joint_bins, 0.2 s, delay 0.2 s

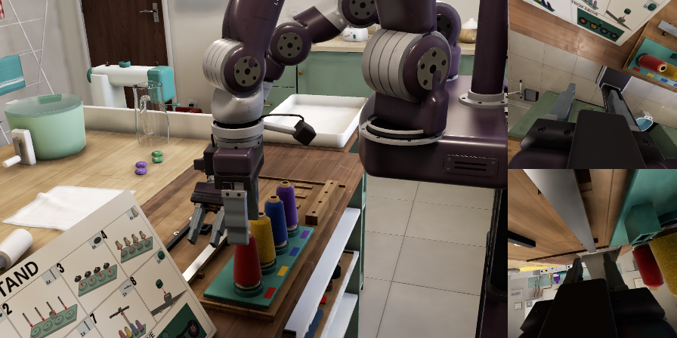R joints -21 70 34 53 91 48 29, 461 142 74, -1 79 -62, -100 -1 0, 40. L joints 51 7 30 118 1 26 -41, 246 413 281, 0 -1 -100, 18 -98 1, 62. Torso joints 906. Base. Camera -40 1059 650, 35 -86 -38, -93 -36 -4

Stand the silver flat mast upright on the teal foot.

128 128 128 128 128 128 128 110 128 128 128 128 128 128 128 169 128 128 128 128
